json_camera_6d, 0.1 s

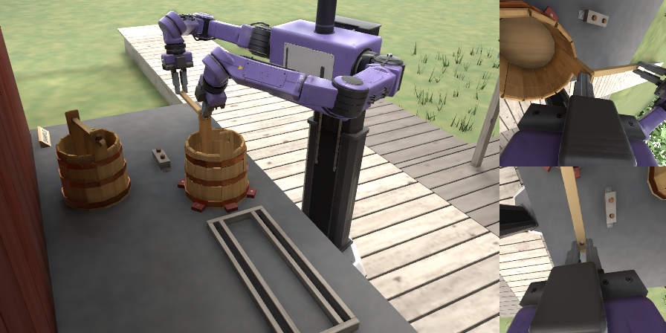R -234 -262 1498, 8 93 35, -89 22 -39, 15. L -129 -164 1311, -25 48 84, -37 -85 38, 0. Base. Camera 1595, 1 -85 -52
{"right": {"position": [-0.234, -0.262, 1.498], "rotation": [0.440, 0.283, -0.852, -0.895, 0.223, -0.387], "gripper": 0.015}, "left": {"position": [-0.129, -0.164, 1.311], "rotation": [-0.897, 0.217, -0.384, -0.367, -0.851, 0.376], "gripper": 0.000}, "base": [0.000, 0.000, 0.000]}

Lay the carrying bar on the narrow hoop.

{"right": {"position": [-0.214, -0.241, 1.465], "rotation": [0.440, 0.280, -0.853, -0.895, 0.222, -0.388], "gripper": 0.000}, "left": {"position": [-0.129, -0.164, 1.311], "rotation": [-0.897, 0.218, -0.385, -0.367, -0.851, 0.375], "gripper": 0.000}, "base": [0.000, 0.000, 0.000]}
